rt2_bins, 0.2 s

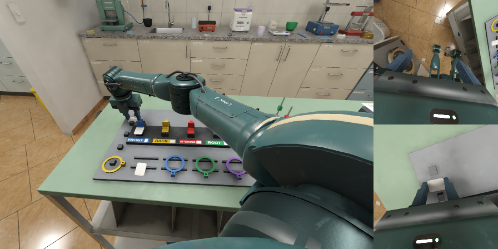R 672 -278 24, 15 -18 -97, -76 -65 0, 40. L 362 206 285, 0 0 -100, 0 -100 0, 110. Base. Head -43 40. Camera 91 -58 464, 56 -52 -64, -68 -73 0

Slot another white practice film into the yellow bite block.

0 128 128 146 128 128 128 253 128 128 128 128 128 128 0 128 128 128 128 128
